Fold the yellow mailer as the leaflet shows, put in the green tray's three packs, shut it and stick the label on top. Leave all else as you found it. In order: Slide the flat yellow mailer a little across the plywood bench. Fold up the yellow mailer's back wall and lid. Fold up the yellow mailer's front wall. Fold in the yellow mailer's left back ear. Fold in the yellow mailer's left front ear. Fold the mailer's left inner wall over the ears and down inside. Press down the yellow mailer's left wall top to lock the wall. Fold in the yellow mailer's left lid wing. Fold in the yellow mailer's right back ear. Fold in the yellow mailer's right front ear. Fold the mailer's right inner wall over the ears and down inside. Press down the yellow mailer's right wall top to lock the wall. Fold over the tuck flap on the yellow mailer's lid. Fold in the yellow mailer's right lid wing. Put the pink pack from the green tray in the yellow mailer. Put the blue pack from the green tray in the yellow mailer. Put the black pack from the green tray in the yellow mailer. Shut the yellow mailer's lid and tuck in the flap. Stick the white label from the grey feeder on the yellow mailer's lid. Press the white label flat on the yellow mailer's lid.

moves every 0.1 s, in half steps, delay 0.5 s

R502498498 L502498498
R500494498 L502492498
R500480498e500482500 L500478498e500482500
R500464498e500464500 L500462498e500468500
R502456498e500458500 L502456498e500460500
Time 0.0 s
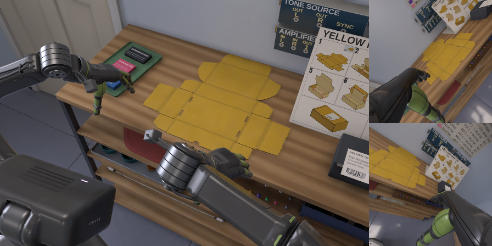C550 R512679357500600499572500569096t515488623i521606624m504606625r487607622l472604602e550636286 L446684428499600499428499431096t515512623i521394624m504394625r487393622l472396602e356660404

R502462498e500462502 L502462498e500464502
R502474498e502470502 L502474498e500476502
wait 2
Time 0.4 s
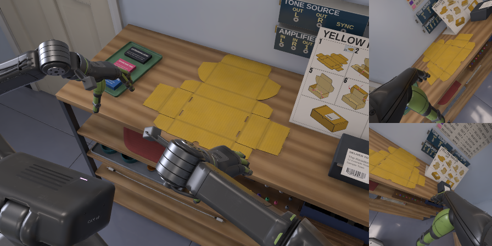C550 R512676357500600499572500569096t515488623i521606624m504606625r487607622l472604602e549634286 L446681428499600499428499431096t515512623i521394624m504394625r487393622l472396602e356658404

L500498498
hold
R500498498
B501501503
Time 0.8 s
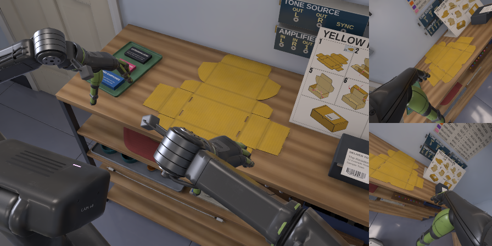C550 R512669357500600499572500569096t515488623i521606624m504606625r487607622l472604602e550626286 L446674428499600499428499431096t515512623i521394624m504394625r487393622l472396602e356650404

B506503514
B514506531
B522510547
B527513557
B528514562
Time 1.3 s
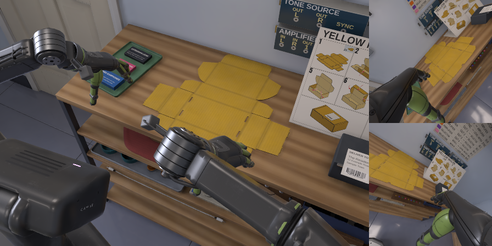C550 R512669357500600499572500569096t515488623i521606624m504606625r487607622l472604602e550626286 L446674428499600499428499431096t515512623i521394624m504394625r487393622l472396602e356650404

B527513561
B524511554
B519509541
B511505525
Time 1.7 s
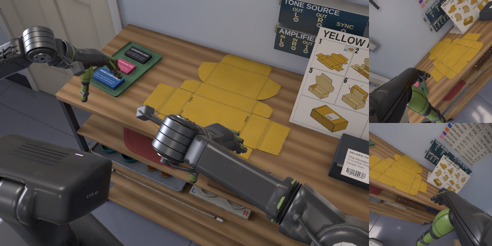C550 R509669368500600500566500575096t515488623i521606624m504606625r487607622l472604602e553626302 L437674433499600500434499425096t515512623i521394624m504394625r487393622l472396602e350650402

hold
hold
hold
hold
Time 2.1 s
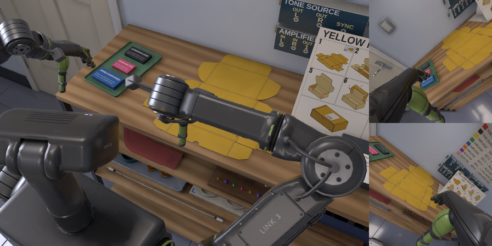C550 R500669393500600499551501586096t515488623i521606624m504606625r487607622l472604602e555626335 L418675444500600499449499414096t515512623i521394624m504394625r487393622l472396602e338650397

hold
hold
hold
hold
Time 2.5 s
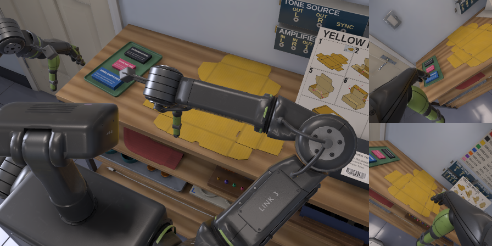C550 R498669398500600499548500588096t515488623i521606624m504606625r487607622l472604602e555626342 L413674445500600499452499412096t515512623i521394624m504394625r487393622l472396602e335650395

hold
L500498500
L497500508500504498500
L492500517499508496500
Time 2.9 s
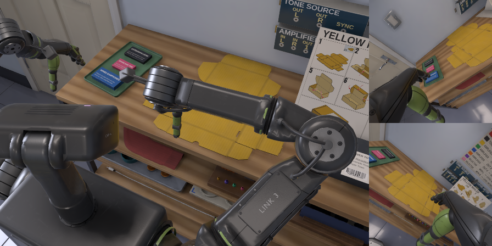C550 R498669398500600499548500588096t515488623i521606624m504606625r487607622l472604602e555626342 L413674445500600499453499412096t515512623i521394624m504394625r487393622l472396602e335650395

L487504524497512494500e499534510
L486508532499518492500e500546514
L487514541499524492500e503562523
L492522547499530490500e508574529
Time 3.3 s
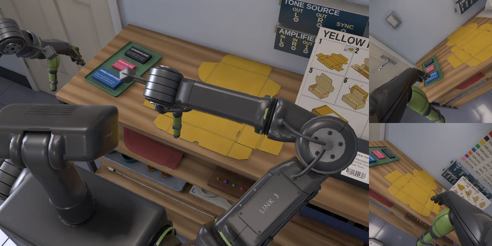C550 R498669398500600499548500588096t515488623i521606624m504606625r487607622l472604602e555626342 L412674445500600499452499412096t515512623i521394624m504394625r487393622l472396602e335652395

L499532550502536488500e517580539
L513538554506540489500e530580544
L531544555510546489500e542576550
L548546553511550489500e555568556
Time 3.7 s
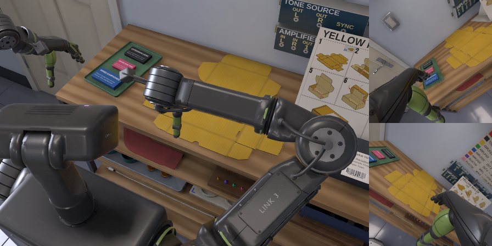C550 R498669398500600499548500588096t515488623i521606624m504606625r487607622l472604602e555626342 L410676452505600497442501419096t515512623i521394624m504394625r487393622l472396602e335662399

L564544549515552490500e567558559
L579540543519554492500e573544558
L588536536521552493500e576532554
L591528528523550493500e574520548
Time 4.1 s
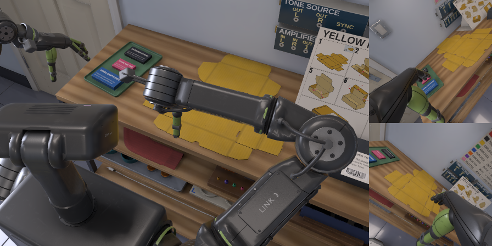C550 R498669398500600499548500588096t515488623i521606624m504606625r487607622l472604602e555626342 L411684463513599496421508439096t515512623i521394624m504394625r487393622l472396602e341679408

L588520520523544495500e569510541
L581512511521538497500e564504535
L570506505519532496500e555500527
L554502503515526496500e542498520
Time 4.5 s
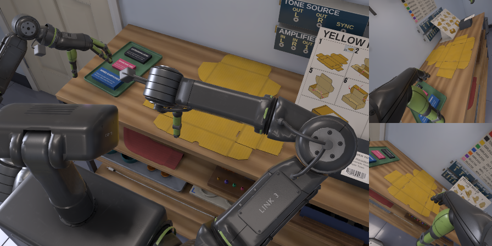C550 R498669398500600499548500588096t515488623i521606624m504606625r487607622l472604602e555626342 L424693473519598499406518472096t515512623i521394624m504394625r487393622l472396602e353688418

L536500501510516497500
L518498498506508499500
hold
hold
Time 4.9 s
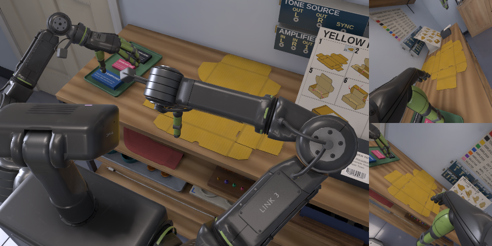C550 R498669398500600499548500588096t515488623i521606624m504606625r487607622l472604602e555626342 L444698478524597507403524509096t515512623i521394624m504394625r487393622l472396602e369691428

hold
hold
L501496496
hold
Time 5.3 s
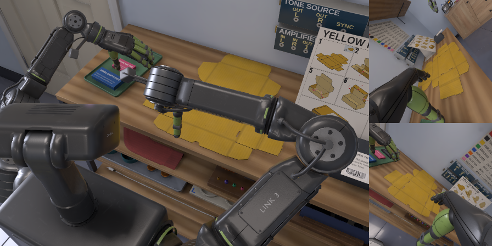C550 R498669398500600499548500588096t515488623i521606624m504606625r487607622l472604602e555626342 L453699479528596511406524524096t515512623i521394624m504394625r487393622l472396602e376691431

L501496496
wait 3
R498500498500500502500
R494506499497502508500
R488512498494502513500
R480520499489504521500e505512507
R472526500486506530500e507516509
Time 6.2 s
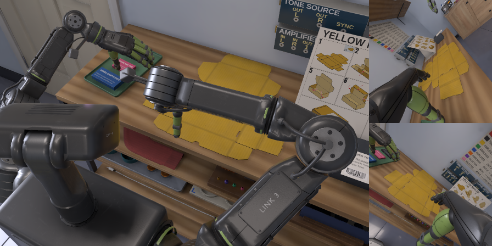C550 R498669398500600499548500588096t515488623i521606624m504606625r487607622l472604602e555626342 L453699479528595511406525524096t515512623i521394624m504394625r487393622l472396602e376691431

R464528501483508540500e510526513
R457528502480512548500e512532514
R449528503475518553500e514538516
R443522503472522561500e514544518
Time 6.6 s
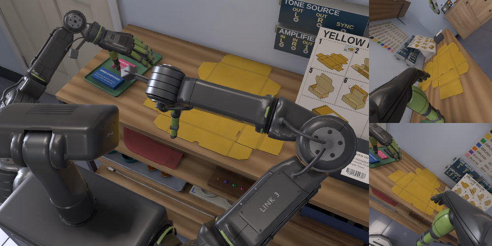C550 R495671398493600496548507587096t515488623i521606624m504606625r487607622l472604602e555627343 L453699479528595511406525524096t515512623i521394624m504394625r487393622l472396602e376691431

R438514508467528568500e516548516
R436502512462534574500e516552514
R437486520457542579500e517558512
R442468527451548584500e515560510
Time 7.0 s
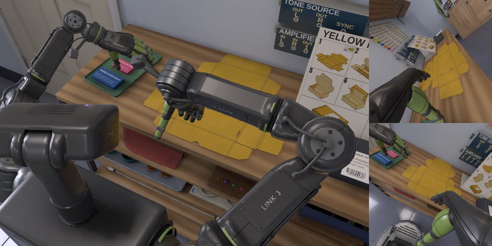C550 R485678399461591484548535580096t515488623i521606624m504606625r487607622l472604602e557632346 L453699479528595511406525524096t515512623i521394624m504394625r487393622l472396602e376691431

R451450534442552589500e515562506
R466434542433556592500
R487420549425556593500
R509412554416554598500
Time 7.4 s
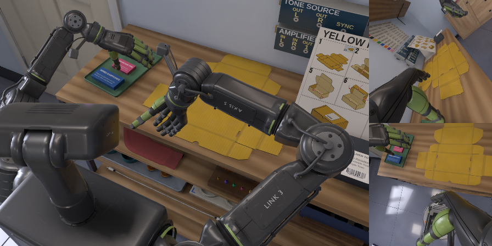C550 R467678402412544481530582549096t515488623i521606624m504606625r487607622l472604602e561646350 L453699479528595511406525524096t515512623i521394624m504394625r487393622l472396602e376691431

R531410555408550601500
R552416549402542602500
R569430543400532604500
R580448539397526605500
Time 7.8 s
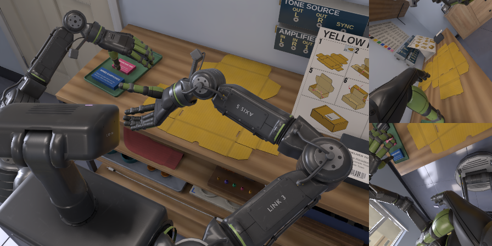C550 R459664412402483511484598506096t515488623i521606624m504606625r487607622l472604602e564656351 L453699479528595511406525524096t515512623i521394624m504394625r487393622l472396602e376691431

R590468534397520605500
R593490528401516606500
R592512522406516601500
R587530515413518591500e505536474
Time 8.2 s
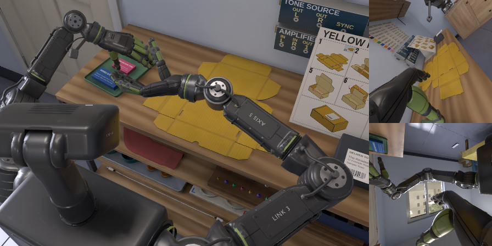C550 R471643428452453574413535466096t515488623i521606624m504606625r487607622l472604602e567672348 L453699479528595511406525524096t515512623i521394624m504394625r487393622l472396602e376691431

R581544511423522581500e508528473
R576556506431528567500e505522478
R573564500436530554500e505516480
R568566493442532541500e504508484
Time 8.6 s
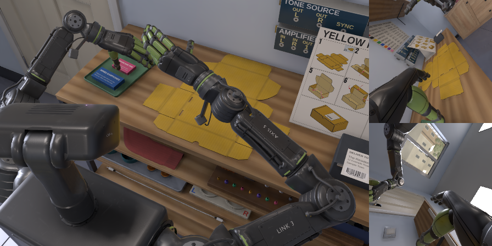C550 R492643436486501599420441490096t515488623i521606624m504606625r487607622l472604602e569683342 L453699479528595511406525524096t515512623i521394624m504394625r487393622l472396602e376691431

R565564484445534531500e506502487
R561564478449534521500e506498489
R560562472453532516500e506500487
R557558465456530510500e506496489
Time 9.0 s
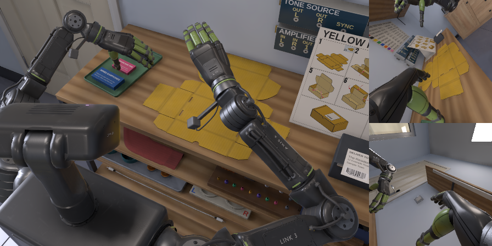C550 R510658438492549587464417543096t515488623i521606624m504606625r487607622l472604602e571688337 L453699479528595511406525524096t515512623i521394624m504394625r487393622l472396602e376691431

R552554460459530507500e503494494
R544546455461528505500e503494496
R541542453463524505500e503494494
R536536454467522504500e503494494
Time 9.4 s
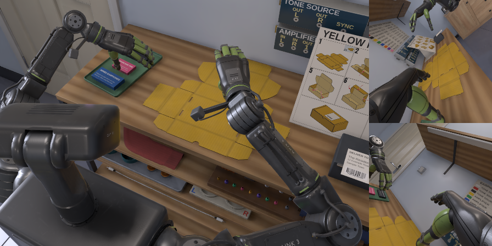C550 R524674433499578563494437577096t515488623i521606624m504606625r487607622l472604602e572688333 L453699479528595511406525524096t515512623i521394624m504394625r487393622l472396602e376691431

R532530456469520502500e503494496
R526524455474518501500e503496496
R522520458476516501500e502496498
R517516464480512499500e500496500
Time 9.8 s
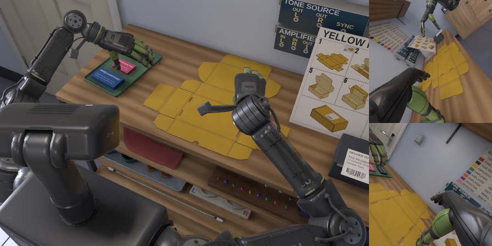C550 R534686422504593537515463592096t515488623i521606624m504606625r487607622l472604602e573687331 L453699479528595511406525524096t515512623i521394624m504394625r487393622l472396602e376691431

R514512470484510500500e500498498
R511508475488508500500
R508504483490506499500
R503500490494504499500
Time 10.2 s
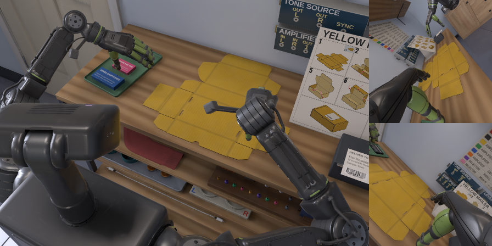C550 R540692413507598518527481594096t515488623i521606624m504606625r487607622l472604602e573687330 L453699479528595511406524524096t515512623i521394624m504394625r487393622l472396602e376691431

R501500496
hold
hold
hold
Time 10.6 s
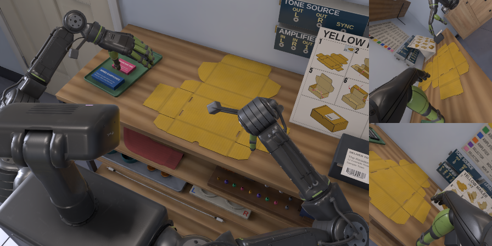C550 R543695406507600506534492594096t515488623i521606624m504606625r487607622l472604602e574686329 L453699479528595511406524524096t515512623i521394624m504394625r487393622l472396602e376691431

hold
hold
R499496496
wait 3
Lt504498501i500498499
Lt531479502i501490496m500493499r500498499
Lt555449491i503474485m500482496r499488496l498496498
